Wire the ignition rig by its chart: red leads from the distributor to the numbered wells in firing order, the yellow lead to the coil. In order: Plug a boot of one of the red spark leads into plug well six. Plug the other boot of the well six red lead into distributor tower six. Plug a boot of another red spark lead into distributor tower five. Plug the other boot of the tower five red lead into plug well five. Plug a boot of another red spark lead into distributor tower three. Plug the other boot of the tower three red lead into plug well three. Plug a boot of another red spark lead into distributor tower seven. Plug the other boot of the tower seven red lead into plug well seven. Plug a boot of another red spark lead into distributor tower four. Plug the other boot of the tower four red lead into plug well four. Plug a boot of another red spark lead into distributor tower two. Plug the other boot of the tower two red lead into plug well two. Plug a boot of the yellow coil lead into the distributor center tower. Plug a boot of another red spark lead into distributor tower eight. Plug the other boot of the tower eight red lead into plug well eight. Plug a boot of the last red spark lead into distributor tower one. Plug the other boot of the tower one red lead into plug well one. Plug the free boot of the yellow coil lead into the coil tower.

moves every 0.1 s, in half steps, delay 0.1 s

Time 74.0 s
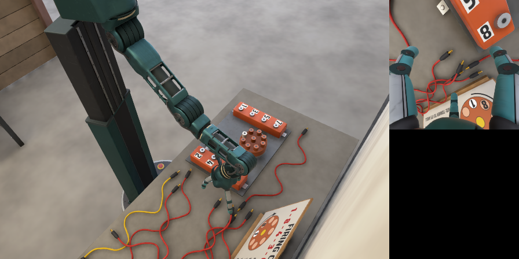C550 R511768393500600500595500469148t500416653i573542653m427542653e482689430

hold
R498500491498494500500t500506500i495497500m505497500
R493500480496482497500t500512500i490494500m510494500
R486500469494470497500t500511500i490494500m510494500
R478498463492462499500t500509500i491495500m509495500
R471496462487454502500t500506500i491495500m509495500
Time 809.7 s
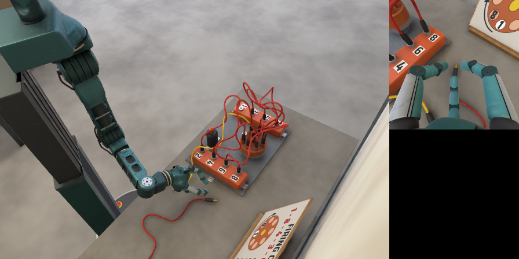C550 R489768397576565497463539416030t500477652i520512652m480512653e401722436

R479508490547546509500
R481510492547546509500
R483510493550546507500
R487510495548544505500
R491510496542540504500
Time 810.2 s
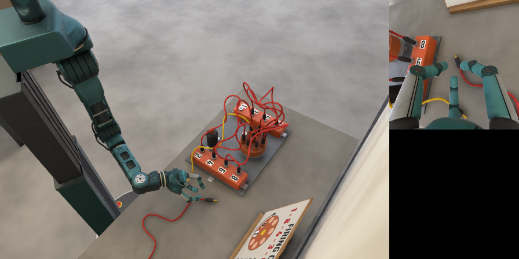C550 R484770395568573498432563462030t500477652i520512652m480512653e397722442

R493514497534532502500
R493520495522520500500
R495522495510512500500
R501518496
R504512501500500500500
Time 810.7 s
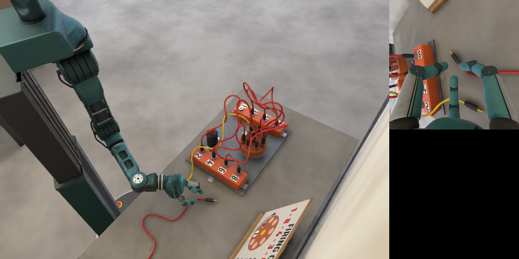C550 R482774393567574501426567498030t500477652i520512652m480512653e396722444

hold
hold
hold
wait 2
R518514503500506500500t500502499i498499499m502499499
R533528506500512500500t500508497i491495496m510494496
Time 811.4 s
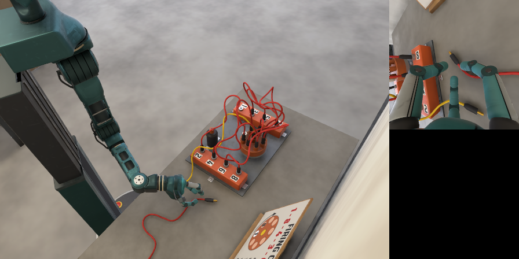C550 R483776394567574501426567498030t500477652i520512652m480512653e396722444

R543538510500516500500t500502499i498499499m502499499
R543540510500518500500t500507498i491495496m509495496
R533540506500512500500t500497502i503502502m497502502
R522534500t500502500i497498499m504498499
R514526499t500496502i505503503m495503503
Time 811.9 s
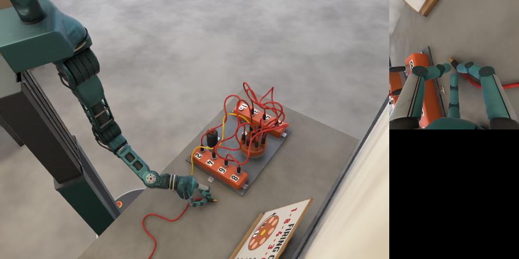C550 R492785395566574493426567507015t500483651i513508649m487508650e398722439

R511518498500500500500
Rm495503502
hold
Rm497502501
hold
Rt500508500i491495501m509495501
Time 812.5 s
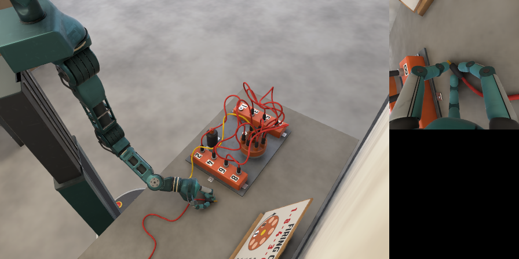C550 R495789395567574493426567508023t500480652i516509652m484510651e401722436

Ri483490492m516491492
Ri485491492
Ri487494491m513494491
Rt500502500i488494492m513494493
Rt500503500i487494493m513494494
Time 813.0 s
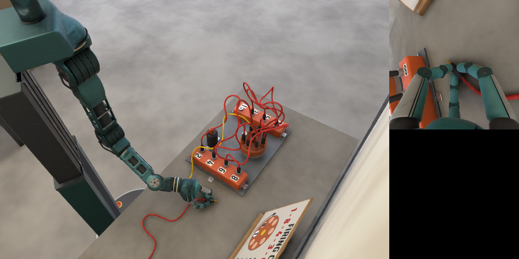C550 R495789395566574493426567508013t500487653i513508652m486508651e401722436

Ri487494493m512494494
hold
hold
hold
R500500500
R500498500
